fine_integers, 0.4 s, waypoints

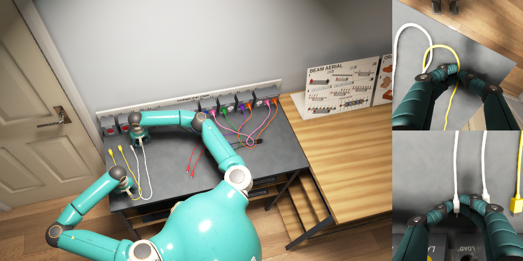R 599 -73 18, 3 1 -100, 37 93 2, 9, tips 0 -16 146, 12 11 147, -12 10 147. L 412 132 17, 0 0 -100, 6 100 0, 0, tips 0 9 146, 12 -7 147, -12 -6 147. Base. Camera -154 212 1384, 39 -35 -85, -64 -77 2
59882,-7271,1776,5807,30566,279,919,0,-1566,14604,1152,1078,14702,-1152,1048,14712,41202,13199,1704,928,31372,6,0,0,903,14569,1151,-673,14692,-1152,-648,14697,0,0,0

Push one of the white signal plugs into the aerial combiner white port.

59903,-7145,4117,5794,30570,345,0,0,717,13539,1151,-760,13886,-1151,-461,13953,41249,13212,1507,930,31382,-4,0,0,228,14543,1151,2,14636,-1151,45,14638,-5,-11,-1
